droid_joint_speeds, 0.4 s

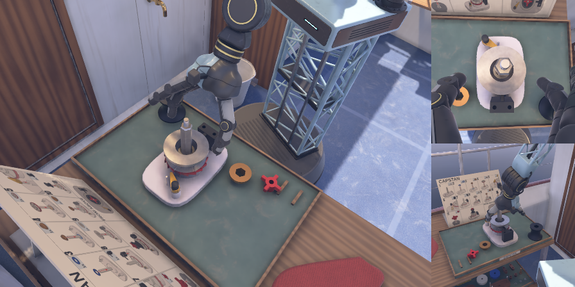R joints -1 33 35 128 77 -24 15, 612 293 158, 45 13 -88, 34 -94 3, 124, tips 0 -77 176, 30 113 166, 0 71 179, -30 114 166. Torso joints 584. Camera 820 709 699, -33 -51 -79, -88 47 7

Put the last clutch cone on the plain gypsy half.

[0.01, -0.09, 0.01, 0.04, 0.09, 0.04, -0.06, 0.17, 0.000, 0.007, 0.000, 0.000, 0.010, -0.010, 0.000, 0.000, 0.000, 0.000, 0.017, -0.015, 0.000]
